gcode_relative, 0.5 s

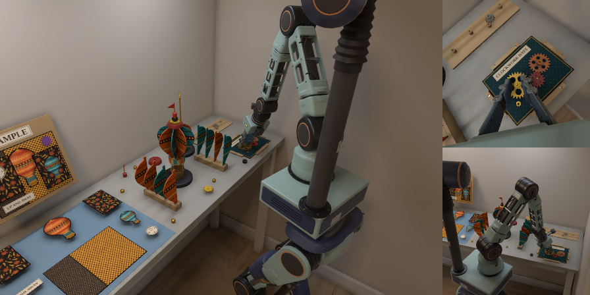R 485 -157 34, 48 -12 -87, -26 -97 -1, 24. Base. Camera -421 797 794, 64 -57 -52, -65 -76 3

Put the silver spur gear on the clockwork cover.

G91 G1 X44.3 Y-3.9 Z39.1
